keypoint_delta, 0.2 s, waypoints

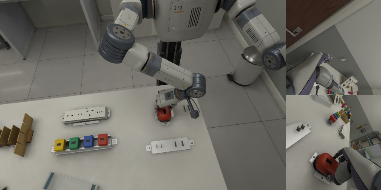R 64 728 402, -2 98 21, -100 0 -9, 37, tips 15 12 124, 16 83 126, 7 45 63, -10 43 56, -22 42 50. L 378 287 285, -97 -2 -25, -23 -39 89, 96, tips 15 12 123, 21 -106 124, 4 -106 125, -13 -107 122, -28 -104 102. Camera 768, -4 84 55, 100 5 0

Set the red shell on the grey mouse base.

R500512500485500499515500501t501514498i501487499m500500500r500500500l500500500 L500500500
